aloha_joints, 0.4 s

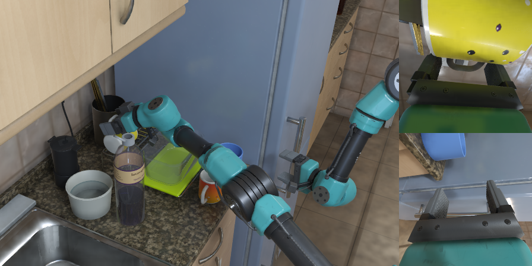R joints -19 31 143 25 -81 67, 537 -183 117, 99 -6 -10, 10 0 100, 73. L joints -15 71 37 -81 37 -106, 998 102 201, 86 25 -44, -29 96 -2, 83. Camera -30 987 1103, 50 -65 -57, -77 -64 5
[-0.260, 1.233, 0.640, -1.408, 0.648, -1.848, 0.88, -0.331, 0.545, 2.495, 0.430, -1.410, 1.171, 0.78]

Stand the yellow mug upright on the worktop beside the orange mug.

[-0.256, 1.223, 0.668, -1.450, 0.637, -1.803, 0.36, -0.331, 0.545, 2.495, 0.430, -1.410, 1.171, 0.78]
